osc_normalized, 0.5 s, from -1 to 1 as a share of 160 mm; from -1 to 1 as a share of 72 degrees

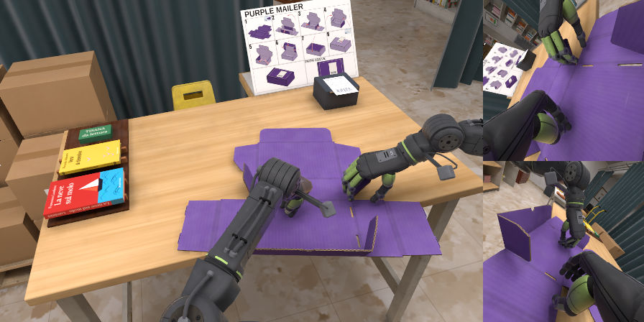R 480 54 836, 4 19 -98, 30 93 19, 40, tips 15 19 124, 21 74 125, 4 74 125, -13 75 122, -28 77 109. L 504 224 814, 13 15 -98, -65 76 3, 0, tips 9 -44 122, 19 -37 119, 5 -51 124, -12 -47 120, -28 -52 108. Base. Camera -29 443 1461, 75 -15 -64, -24 -97 -6

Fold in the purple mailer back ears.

[0.260, -0.083, -0.007, 0.001, 0.003, 0.006, 0.17, 0.000, 0.000, 0.000, 0.000, 0.000, 0.000, 0.000, 0.000, 0.000, 0.000, 0.000, 0.000, 0.000, 0.000, 0.000, 0.000, 0.000, 0.000, 0.000, 0.000, 0.000, 1.00, 0.000, 0.000, 0.000, 0.000, 0.000, 0.000, 0.000, 0.000, 0.000, 0.000, 0.000, 0.000, 0.000, 0.000, 0.000, 0.000, 0.000, 0.000]
